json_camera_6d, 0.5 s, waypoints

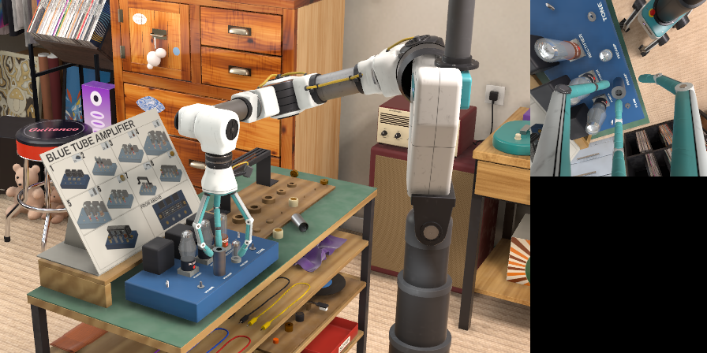R -103 164 1961, -1 94 35, 15 35 -92, 56, tips 0 -27 200, 43 25 199, -23 13 200. Base. Camera 992, 1 -93 -37
{"arm": {"position": [-0.103, 0.164, 1.961], "rotation": [0.988, -0.050, 0.146, 0.154, 0.349, -0.925], "gripper": 0.056, "thumb": [0.000, -0.027, 0.200], "index": [0.043, 0.025, 0.199], "middle": [-0.023, 0.013, 0.200]}, "base": [0.000, 0.000, 0.000]}

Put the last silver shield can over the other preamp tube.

{"arm": {"position": [-0.063, 0.111, 2.024], "rotation": [0.997, 0.035, -0.066, -0.074, 0.357, -0.931], "gripper": 0.056, "thumb": [0.000, -0.026, 0.200], "index": [0.043, 0.025, 0.199], "middle": [-0.024, 0.014, 0.199]}, "base": [0.000, 0.000, 0.000]}
